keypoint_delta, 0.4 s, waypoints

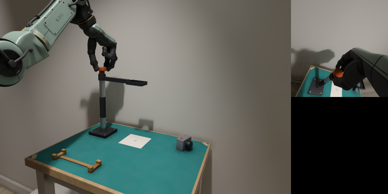R -177 57 795, -1 100 1, 67 0 74, 29, tips 20 32 148, 31 81 150, 8 80 150, -13 50 70. Camera 347, 1 22 98, 100 -3 0

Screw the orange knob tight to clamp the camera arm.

R499500501491500527512500471t499500500i500500500m500501500r500500501
